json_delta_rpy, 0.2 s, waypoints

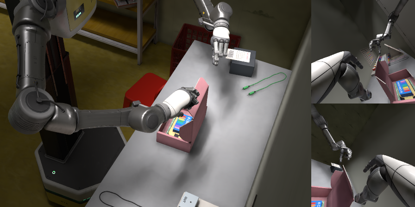R 625 -189 1135, 28 57 -77, 42 65 63, 50, tips 11 5 134, 16 96 135, 7 47 80, -11 43 71. L 651 99 1105, 14 -62 -77, -24 73 -64, 49, tips 11 -6 134, 16 -96 136, 7 -47 80, -11 -44 71. Base. Camera 809 -1096 2152, -21 63 -74, 93 35 3

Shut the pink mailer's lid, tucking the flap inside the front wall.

{"right": {"position": {"x": 7.6, "y": -11.2, "z": -0.8}, "rotation": {"roll": 0.5, "pitch": 0.3, "yaw": 8.1}, "grip": 0.49, "thumb": {"thumb_x": -0.1, "thumb_y": -0.1, "thumb_z": -0.3}, "index": {"index_x": 0.1, "index_y": -0.3, "index_z": 0.0}, "middle": {"middle_x": 0.0, "middle_y": 0.3, "middle_z": -0.1}, "ring": {"ring_x": 0.0, "ring_y": 0.1, "ring_z": -0.3}}, "left": {"position": {"x": 3.7, "y": -36.7, "z": 0.3}, "rotation": {"roll": -0.1, "pitch": 0.5, "yaw": -0.1}, "thumb": {"thumb_x": -0.2, "thumb_y": -0.2, "thumb_z": 0.0}, "index": {"index_x": 0.0, "index_y": -0.2, "index_z": 0.0}, "middle": {"middle_x": 0.0, "middle_y": 0.0, "middle_z": -0.4}, "ring": {"ring_x": 0.0, "ring_y": -0.1, "ring_z": 0.4}}, "base": {"forward": 0.0, "left": 0.0, "turn_left": -0.1}}
